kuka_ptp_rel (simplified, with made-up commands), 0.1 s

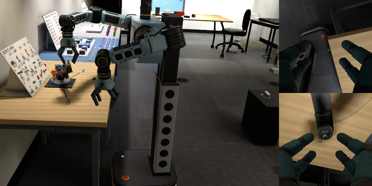R joints 102 9 -97 77 -75 84 53, 485 34 214, -2 8 -100, -97 -23 0, 38, tips 19 -27 131, 19 27 131, -19 27 131, -19 -26 131. L joints 53 115 -69 122 -74 73 -14, 282 440 135, -6 -17 -98, 94 -35 0, 54, tips 19 35 131, 19 -35 131, -19 -35 131, -19 35 131. Torso joints 700. Base. Camera 315 1659 674, -14 -92 -37, -99 13 6

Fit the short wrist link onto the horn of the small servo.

R: PTP_REL {A1 0.00, A2 0.06, A3 0.00, A4 0.07, A5 -0.01, A6 0.00, A7 0.01}
